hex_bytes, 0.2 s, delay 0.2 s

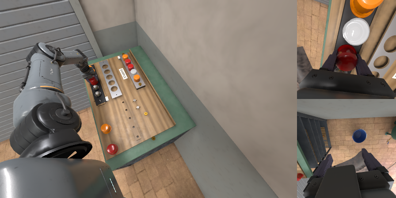R 358 565 -228, 0 100 0, 57 0 -82, 94. L -479 772 614, -2 100 4, 85 0 53, 56. Base. Head 55 61. Camera 831, 0 87 48, 100 0 0

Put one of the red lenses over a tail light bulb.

80080080080080080000080280280D8037DC80077D800800800800800
